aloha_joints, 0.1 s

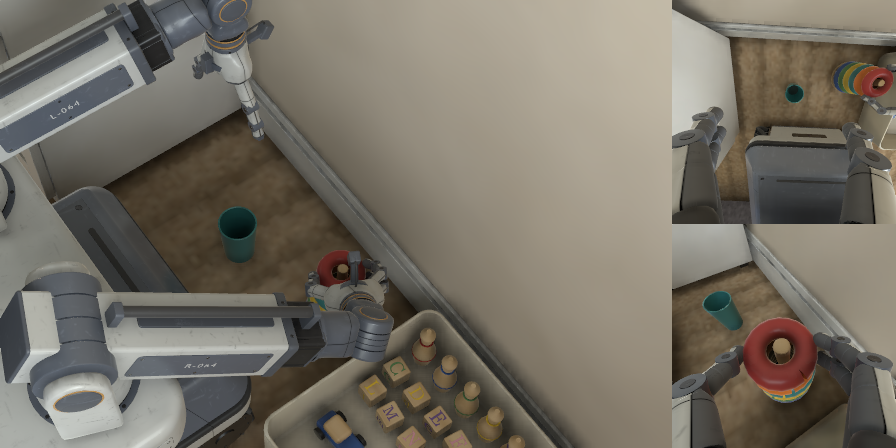R joints 21 62 33 54 -67 -18, 508 -156 189, 35 65 -67, 88 -47 0, 74, tips 0 -50 145, 12 39 146, -12 42 146. L joints -8 101 16 0 -101 98, 475 112 406, 0 0 -100, 0 -100 0, 126, tips 0 75 145, 12 -74 147, -12 -74 147. Torso joints 58. Camera -60 -788 1841, 32 38 -87, 80 -60 4
[-0.135, 1.762, 0.016, 0.000, -1.763, 1.705, 1.00, 0.000, 0.075, 0.145, 0.012, -0.074, 0.147, -0.012, -0.074, 0.147, 0.373, 1.077, 0.033, 0.937, -1.162, -0.318, 0.58, 0.000, -0.050, 0.145, 0.012, 0.039, 0.146, -0.012, 0.042, 0.146, 0.058]

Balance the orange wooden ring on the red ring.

[-0.135, 1.762, 0.016, 0.000, -1.763, 1.705, 1.00, 0.000, 0.075, 0.145, 0.012, -0.074, 0.147, -0.012, -0.074, 0.147, 0.373, 1.124, 0.023, 0.921, -1.190, -0.278, 0.47, 0.000, -0.038, 0.145, 0.012, 0.029, 0.145, -0.012, 0.030, 0.145, 0.058]
